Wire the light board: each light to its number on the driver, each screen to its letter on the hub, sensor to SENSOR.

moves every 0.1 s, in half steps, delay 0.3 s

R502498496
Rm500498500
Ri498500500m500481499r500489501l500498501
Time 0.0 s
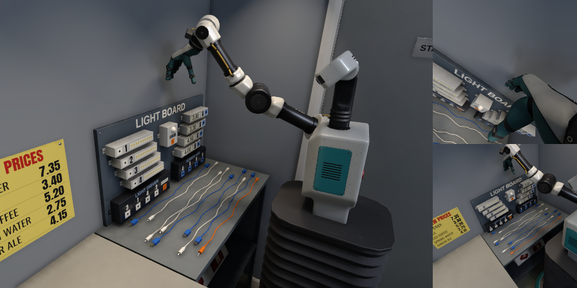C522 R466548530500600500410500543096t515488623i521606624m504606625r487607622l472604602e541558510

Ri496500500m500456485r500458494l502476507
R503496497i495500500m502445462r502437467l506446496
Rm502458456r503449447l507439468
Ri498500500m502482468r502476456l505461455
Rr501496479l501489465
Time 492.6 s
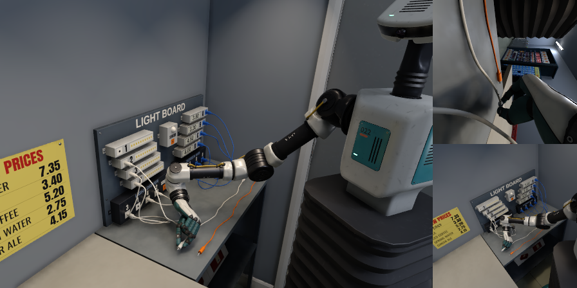C522 R482668437475564428592494462001t515535624i516557625m507544566r490540559l479540553e546614484

R477436472513532501500m500501499r500501499l500501499
R474416464515544500500
R473400462517552501500t502516495i502486495r500501499
R479396464514556502500t502519493i503483493
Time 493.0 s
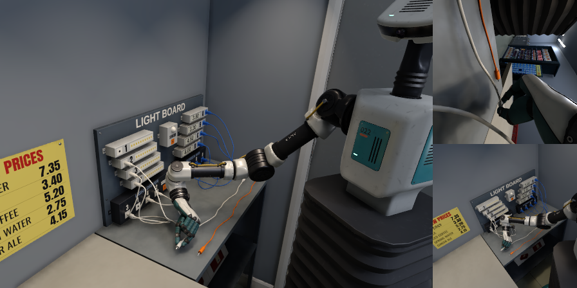C522 R480666436471566431590495458001t515535624i516557625m507544564r490542556l478541552e547615485

R481392469512558503500t502521492i503480492
R480394480506558505500t503523491i504478491
R477394492504556506500t503526489i504476489
R472396505503558508500t503523491i504478491
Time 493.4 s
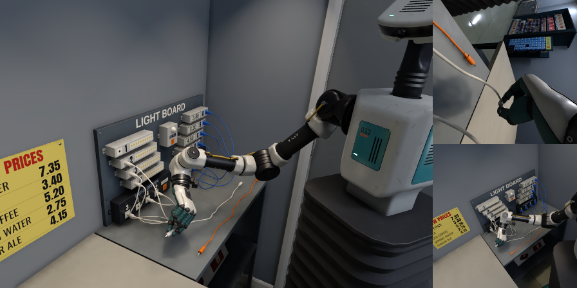C522 R474648430451572451572502431001t515535624i516557625m507545563r490543556l478541551e554617491

R465400515501558507500t503521492i504480492
R459402523499558508500t503523491i503478490
R451410531499558508500t504526489i502476488
R440418537498558510500i500475487
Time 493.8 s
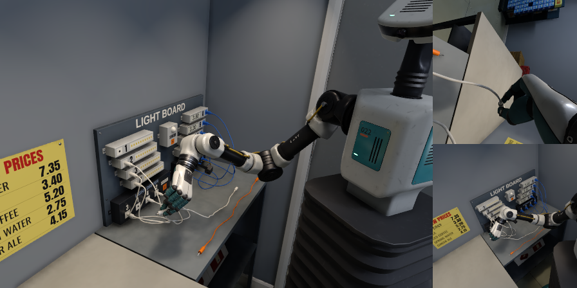C522 R468628430434572477541507409000t514536624i517557625m507545563r490543556l478542551e556618491

R429428541495556511500t509525489
R418438546493556510500t511526489
R414446549493556510500
R413450551496558509500
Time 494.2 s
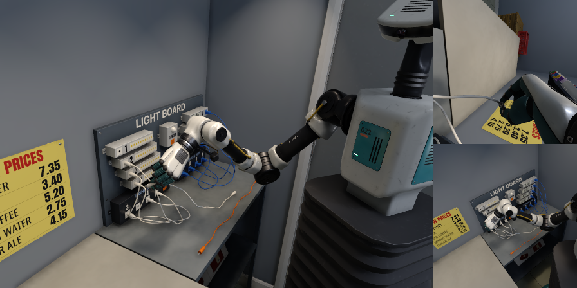C522 R459611437427568503502507400000t509537623i517556625m507545563r490543556l478542551e551618485

R426464552497546507500
R451486555
R473504556501508503500t512526489
R485506548t512523491i503478490
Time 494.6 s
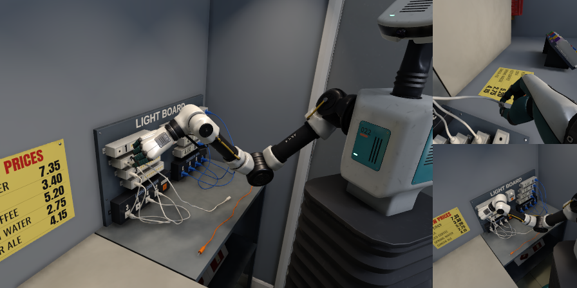C522 R442600448429564528465502406000t510537623i517556625m507545563r490543556l478542551e543614475

R491504531t511515495i501486494m500500499r500501500
Rt509512496i501489496
Rt504513496i502490496
Rt499513496i502489496
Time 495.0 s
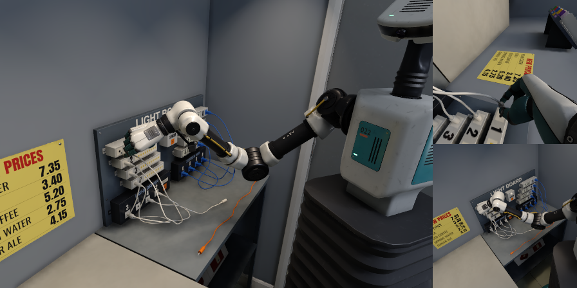C522 R434599459431563536455500411000t512536624i517557625m507545563r490543556l478542551e540610479

hold
hold
R504496502
Rt498513496
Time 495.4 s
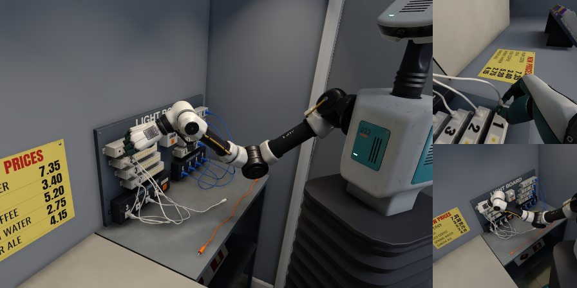C522 R434600460431563536455501411001t520536624i516558625m507545562r490543556l478542551e540610481

hold
hold
hold
hold
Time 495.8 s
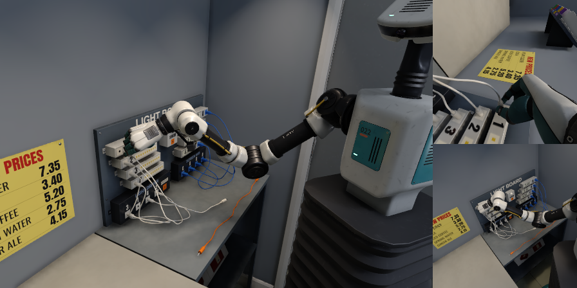C522 R434599461431563536455500411001t518535625i516558625m507545562r490543556l478542551e540610481

R502496501498494499500
R501494503498486499500
R499494506499484497500
R500494504499484497500
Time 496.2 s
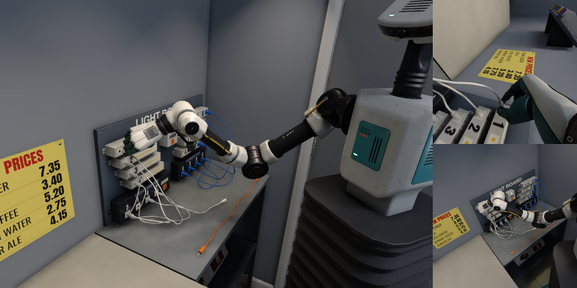C522 R434600461431563536455501411001t516535625i516558625m507545562r490543556l478542551e540610481

R501494503t499513496i502488496
R503494499498496499500
hold
hold
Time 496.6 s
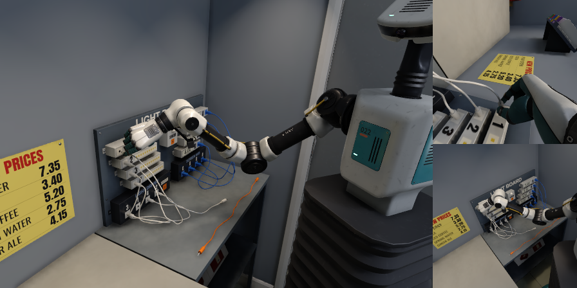C522 R433599461429564528463500407001t516535625i516558625m507545562r490543556l478542551e540608486

hold
hold
hold
hold
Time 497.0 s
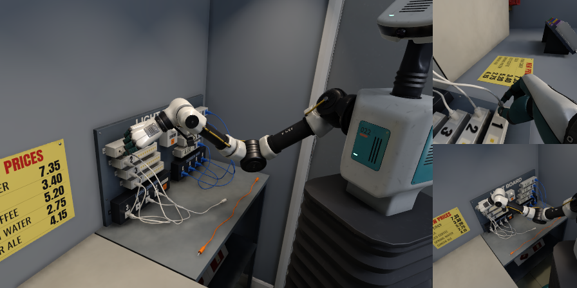C522 R433599461429565527465500406001t513536624i516558626m507545562r490543556l478542551e539607487

R503498499500506500500
R501498498500510500500
R502498496500514500500
R502496496501514498500
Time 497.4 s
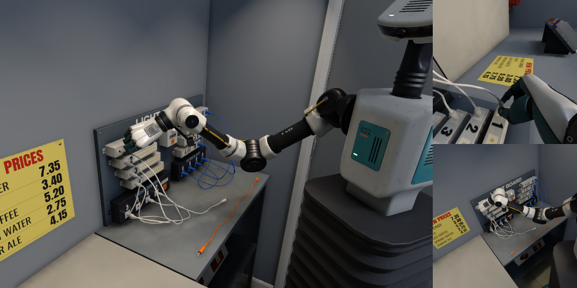C522 R433599461429565527465500406001t513536624i516558626m507545562r490543556l478542551e539607487

R503496497501510498500
hold
R503496499
hold
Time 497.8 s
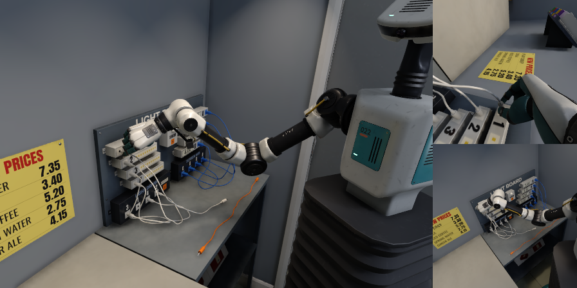C522 R433600461432565533457500410001t513536624i516558626m507545562r490543556l478542551e539608483

hold
hold
R498494499500504500500
R494494499500508500500
R493494501
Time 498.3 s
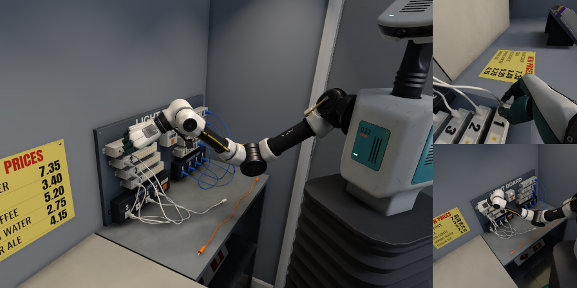C522 R433600461432565534456500410001t513536624i516558626m507545562r490543556l478542551e539608482

R495496502500504500500
R494496504
R494496504t503514495i502487495
Rt503517494i503484494
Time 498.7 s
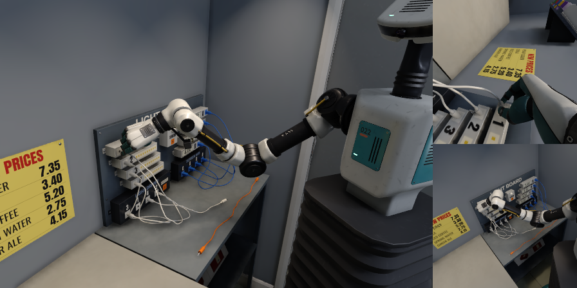C522 R431599462434566536453500412000t513536624i516557626m507545562r490543556l478542551e538608480

Rt503519493i503482493
Rt502521491i503479491
Rt502524490i502477489
Rt503526489i504474488
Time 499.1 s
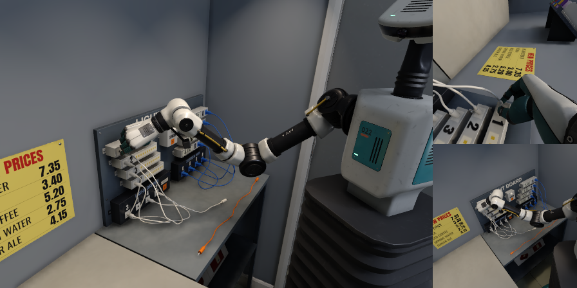C522 R431599462434566536452500412000t515536624i518557626m507545562r490543556l478542551e537608480

hold
hold
Ri505475488
hold
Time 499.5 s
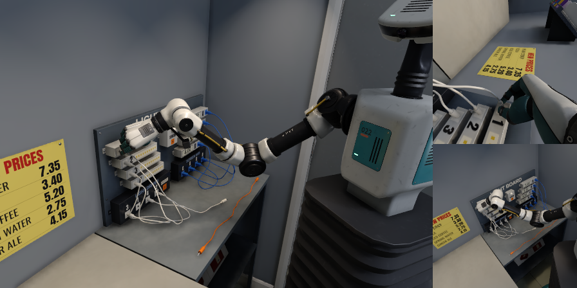C522 R431599462434566536452500412000t514537624i516557625m507545562r490543556l478542551e537607480

hold
R497498503
R496496505
R493496506
R492498507
R492498507
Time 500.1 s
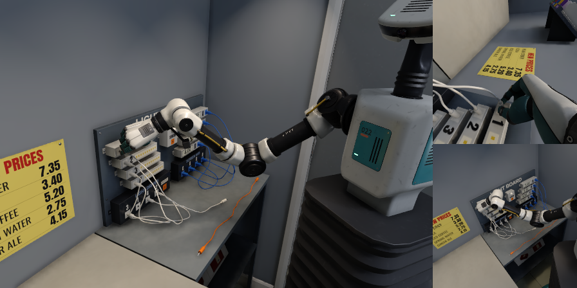C522 R430599462434566536452500412000t514536624i516557625m507545562r490543556l478542551e537607480

R492498507
hold
hold
R496500505t501520492i503481492
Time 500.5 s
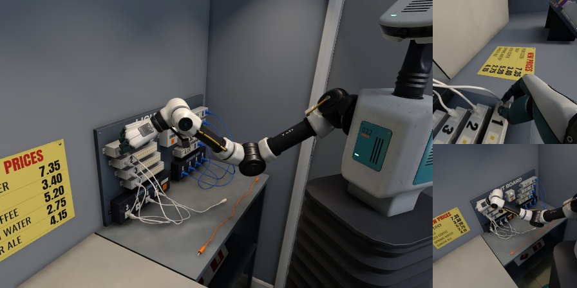C522 R430599462434566536452500412000t515536624i516556625m507545562r490543556l478542551e537607480

R498500504t500507498i501493498
Rt500499500i500501500
R499500502t500497500i500503500
R507502499498496504500t500495500i500505500
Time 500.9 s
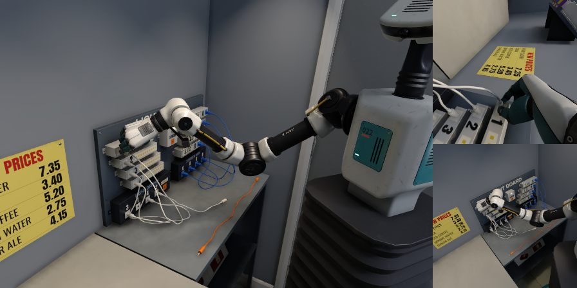C522 R430599462434566536452500412000t515536624i516556625m507545562r490543556l478542551e537607480

R516502494496494505500t500495500i499505500m500499505r500498504l500499504
R524502491495492506500m500499504r500499503l500499503
R524498491495494506500t500499500m499499508r500498507l501498506
R517500492m499500504r500499504l500500503
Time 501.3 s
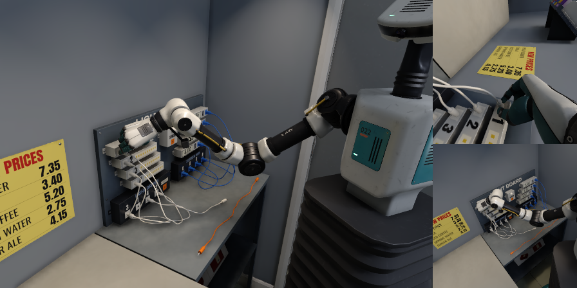C522 R430599463433565535453499412004t514533624i516560625m507545562r490543556l478542551e537607481

R506498496499498502500r500500504l500500503
Rm500500502r500500502l500500502
Rr500500502
R503496499m500500502
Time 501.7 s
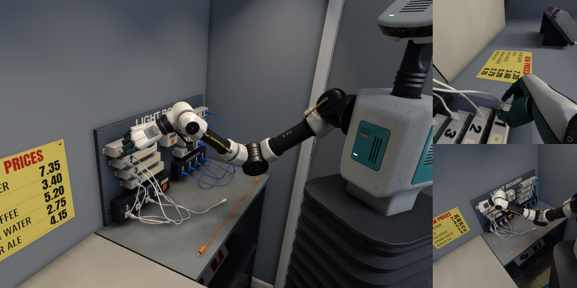C522 R433600462429564531456495410009t514530624i515564626m506543569r490541562l478540556e541609485

R504496500t501505500i501494500m500500504r500499502l501499502
R506494501498500499500
Rt501505500i501494500
R504496500t500505500i501494500
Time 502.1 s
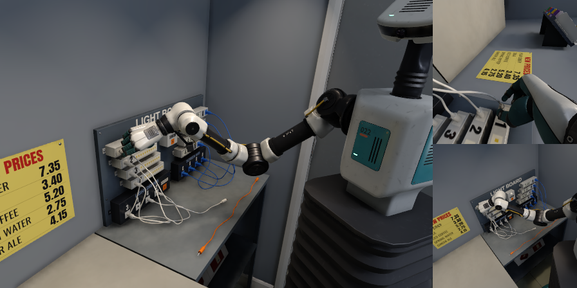C522 R433601461429564530457495410009t515530624i515564626m506543571r490541564l478540558e541609485

Ri500499500
Rt500505499i501494498l500500499
R500496500t501515494i502483493m500500497r500500498l500500498
R497496501i502484494r500500497l501500497
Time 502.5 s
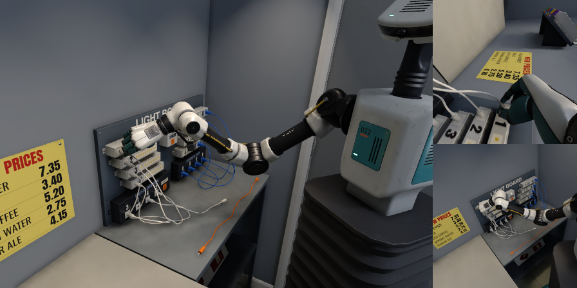C522 R433600462429564530457494410001t515535625i516558626m506543574r490540566l479539560e541609486

R497494503t500507497i501492497m500500497
R495494502t500506498i501494498m500500497r500501498l500501498
R493494501m500500498
R491494505m500500499
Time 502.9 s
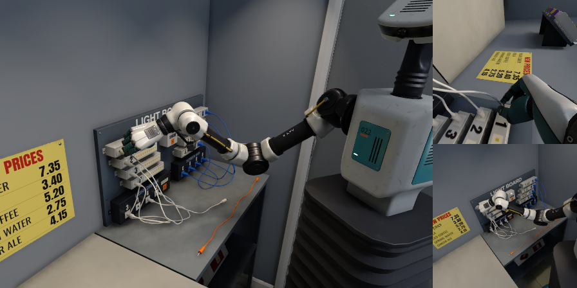C522 R433600461430565530457494410000t516537624i516555625m506543572r490540564l479539558e541609486

R488496508
R484496510
R482498510
R480498511
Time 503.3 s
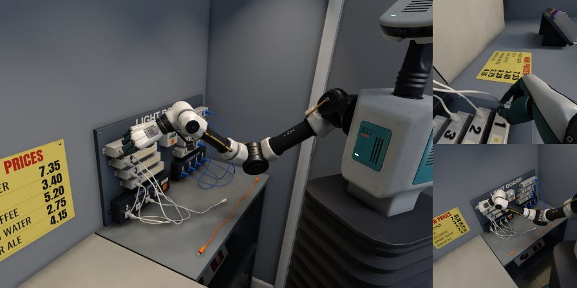C522 R433600461430565529457494410000t517536624i516555625m506544570r490541562l479540556e541609486

R479498513
hold
hold
hold
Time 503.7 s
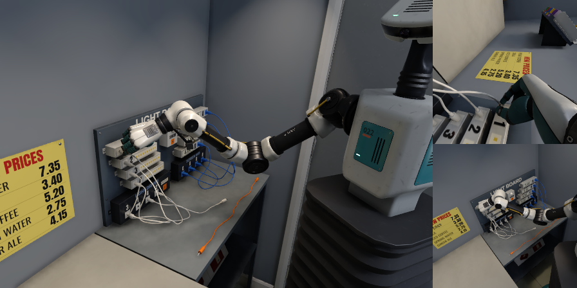C522 R432599462430565529457494410000t520535624i516556625m506544570r490541562l479540556e540608486

hold
R493502501t496506499i501494498
R501502498t498502500i500498500
R501504498t500499500i500501500
R501502498t500496500i500503500
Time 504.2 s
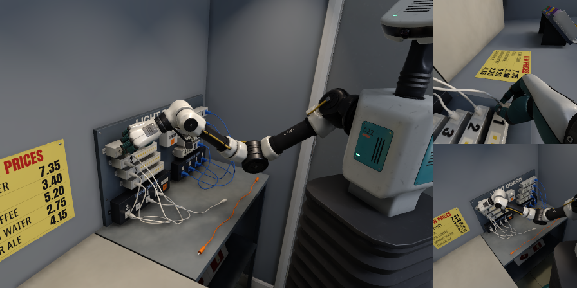C522 R432599463430565529457494410000t522536624i516557626m506544570r490541562l479540556e540607486

R502500496t500495500i500504499
R508500493t500496500
R511498490t500499500
R513496491t497500500i499502500m500500502r500500501l500500501
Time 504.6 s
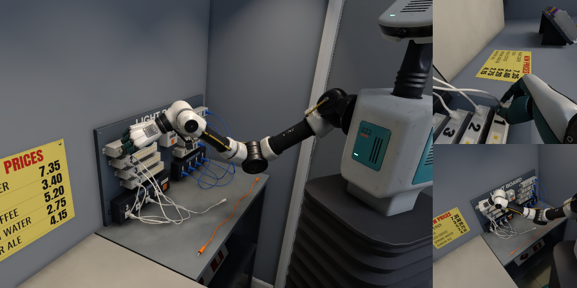C522 R432600463430564530457494410002t522534624i516559626m506544570r490541562l479540556e540608487

Rt495500500r500500502l500500502
Rt495499500m500500502
Rm500500502r500500502l500500502
R503496499t498499500m500500502
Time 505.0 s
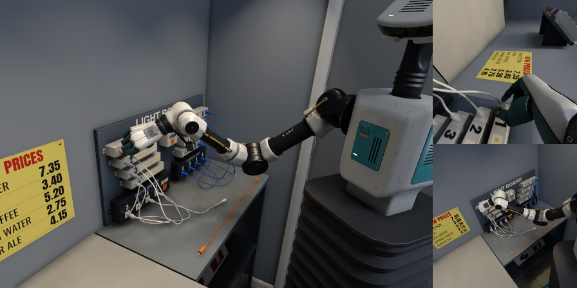C522 R433600461429564530457494410006t521531624i516562625m506544570r490541562l479540556e541609486

Rr500499501
Rm500500501r500499501
hold
R505496498
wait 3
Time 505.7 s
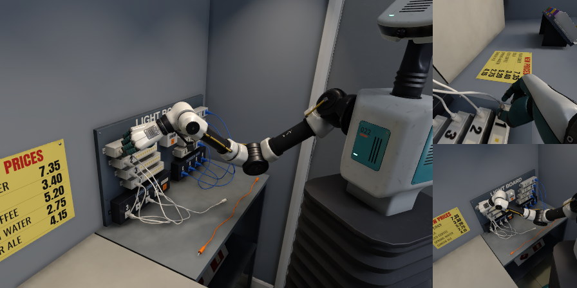C522 R433600461430564530457494410008t516531624i515563625m507543574r490540566l478540559e541609486

R502494501t500504500i501496500
R501492503
Rt499504500i500495500
R502496501t499504500i500495500
Rt499504500i500495500
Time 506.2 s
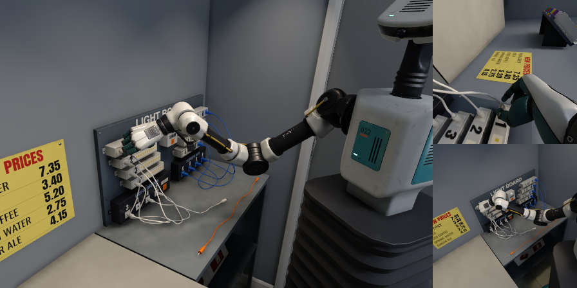C522 R433600461430564530457494410005t516532624i516562625m507543574r490540566l478540559e541609486

Rt500501500i500499500
R500496500t501507498i501493497m500500499r500500499
R497496503m500500498r500501498l501500499
R496496500t501508498i502491498l501500498
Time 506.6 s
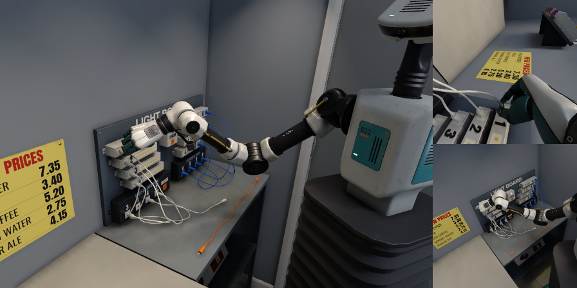C522 R433600462429564530457494410000t515535625i516558626m507543574r490540566l478540559e541609486

R496496500502500501500t500508498i501492498m500500498r500501498
R493498501
R491498505
R488498508
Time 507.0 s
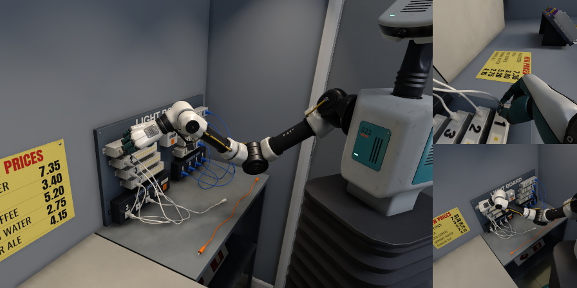C522 R433600462430564530457494410000t516536624i516556626m507543572r491541564l479540558e541609486

R485498509
R482498510
R481500509t495509497m500500499
hold
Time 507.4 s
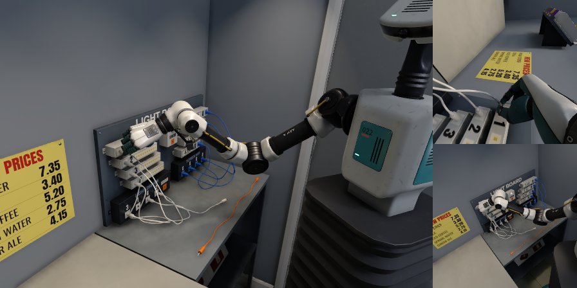C522 R432600462430564530457495410000t518536625i516557626m507544571r491541563l479540557e540608486

Ri501491497
Rt501507498i502491497r499500499l500500499
Rt502506499i501493498
hold
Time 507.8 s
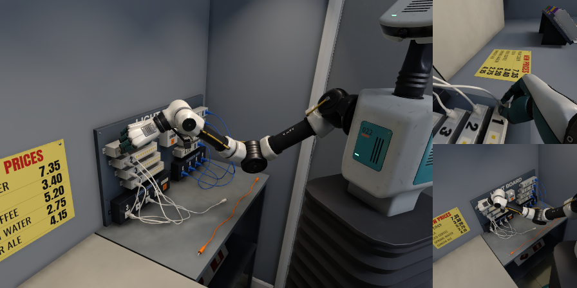C522 R430599463429564530457494410000t513538624i516556625m507544571r491541563l479540557e539607486

R499504502t501503499i500496499
R502504501t500500499i500499500r501500501l500500501
R503504499t500498500i500502500
R503504499t500496500i500504500
R505504498t501494500i500506499m500500501r500500501
R511502494t502493500i499505499m500500502r499500502l500500501
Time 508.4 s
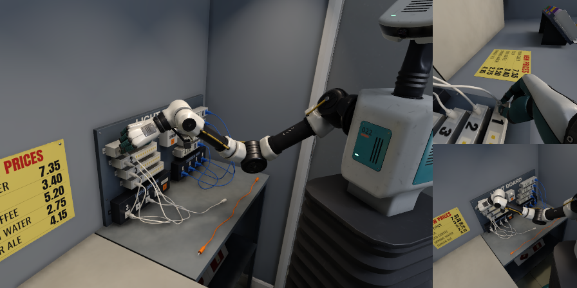C522 R430599463429564530457494410000t513538624i516557626m507544570r490541562l479540556e539607486

R516498490t502496500i499504499
R519496487i499502500m500500502l500500501
R516496490i500500501m500500502r500500501l500500501
hold
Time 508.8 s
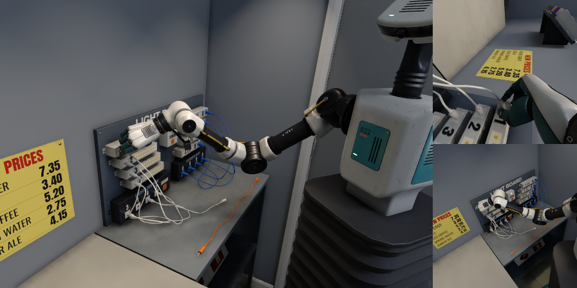C522 R431600463430564530457495410006t514532624i516562625m507544571r490541564l479540557e540608486

R505496498
hold
Rl501499501
R503496499t500504501i500494500
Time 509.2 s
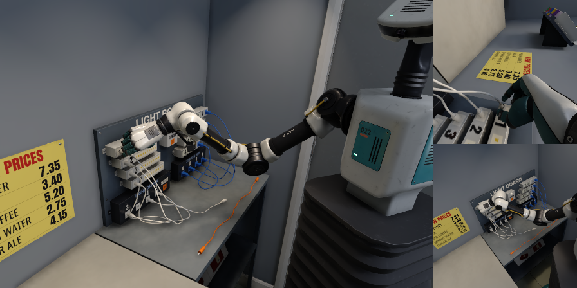C522 R433600461429564530457495410009t515530624i515564626m507543574r490541565l478540559e541609486

R502498501
Rt500504500i501493499
R502498501t500506500i501493500
Ri500498500
Rt501505499i501495498
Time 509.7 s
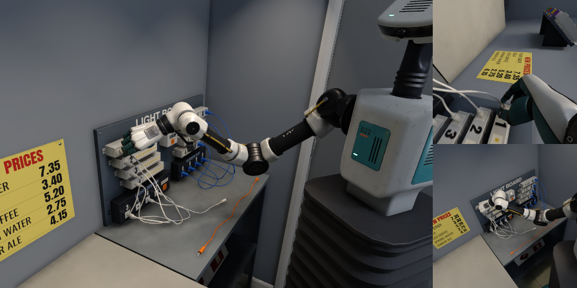C522 R433601462429564530457495410003t515533625i516559626m507544574r490541566l479539560e541609486

Rt501515494i503483492m500500498r500500498l500501498
R497498501t501516493i503482491m500500497r500500497l500500497
R497496503t501513495i502487495m500500497
R497494503500500500500t501514495i502486495m500500497r500500497l500500498
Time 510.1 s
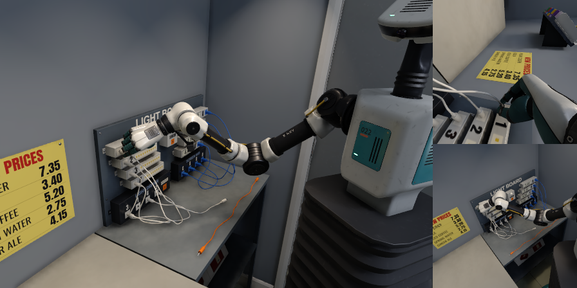C522 R433601461429564530457495410000t515536625i516556627m507544574r490541566l479539560e541609486

R495492502t501516495i502485495m500500497l500501498
R492494503t501517495i503484494r500501498
R489494506t501518494i503483493m500500498r500501498l500501498
R485496509t501520493i503482492
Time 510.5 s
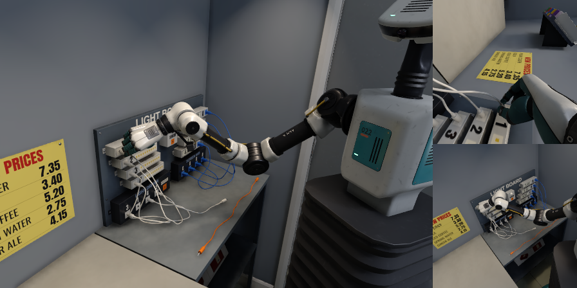C522 R433601461430565530457495410000t515537624i516554625m507544570r490541562l479539556e541609486

R482496512
R479498513t500515495i502486495
R480498511t498516494i498485493
hold
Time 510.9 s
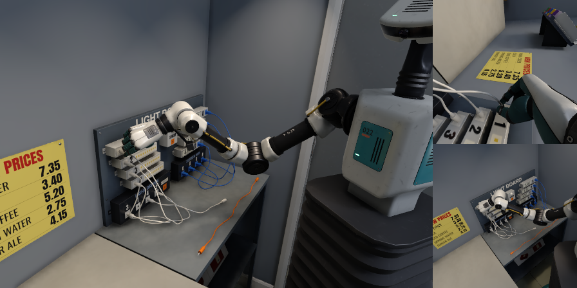C522 R433600462430565530457495410000t518537625i519553626m507544568r490541560l478540554e540608486

R481500507t499518493i500482492
Rt500514496i503486495
Rt499508498i501492498
Rm500500501r500500501l501500501
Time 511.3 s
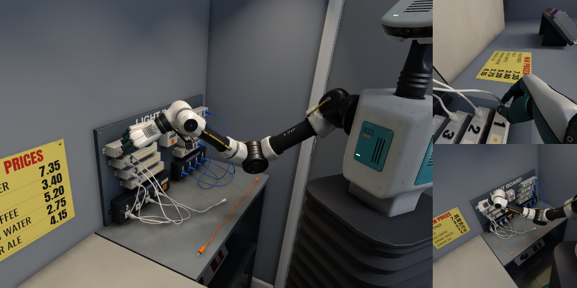C522 R432600462430565529458494410000t517537624i516554625m507544568r490541560l478540554e540608486

hold
Rm500500502r500499502l501499502
hold
R486502511i501492497
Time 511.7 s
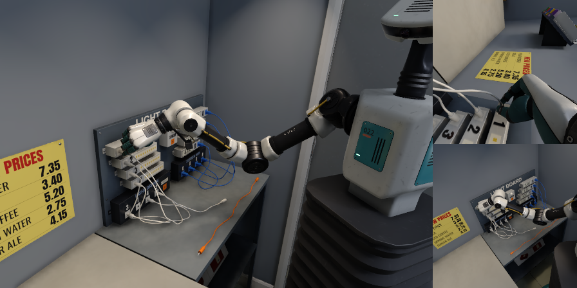C522 R432600462430565529458494410000t517537625i517554626m507544568r490541560l479540555e540608486

R494500508t498503498i500498498m500500502r500500502l500500501
R500500504t498496499i499506499m499500504l500500502
R501500503t498490500i498511499m499500504r500500502
R502496501t498489501i498511500r500500502l500500502
R505492498i498510500m500500501r500500502l500500502
